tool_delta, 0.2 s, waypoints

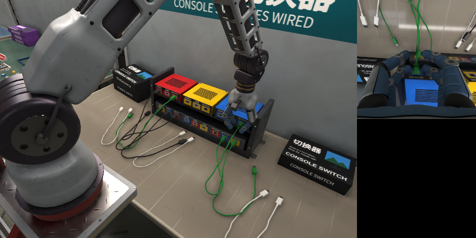R 229 496 642, 3 100 1, -84 2 54, 25, tips 19 -21 147, 18 20 147, -18 21 147, -18 -21 147. Base. Camera 1481, 1 59 80, 100 -2 0

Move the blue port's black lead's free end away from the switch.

R523516483500501503501t500500500i500501500m500500500r500500500 B500500500
